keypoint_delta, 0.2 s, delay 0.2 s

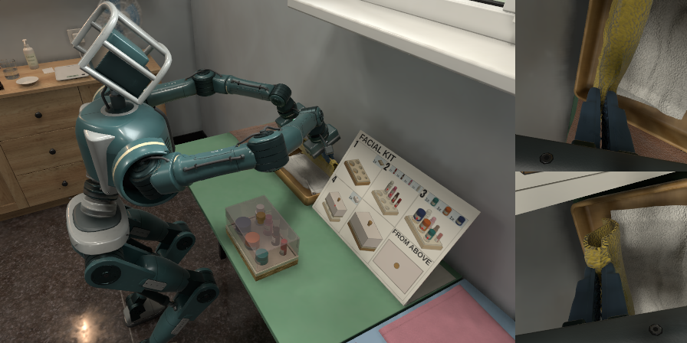R 252 698 1035, 42 88 22, -78 47 -40, 4. L 169 701 1199, 42 88 22, -79 47 -40, 4. Base. Camera 823, 0 59 81, 100 -1 0

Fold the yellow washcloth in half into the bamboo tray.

R487515492494504499500499502 L486516493501498502494503498 B500500500
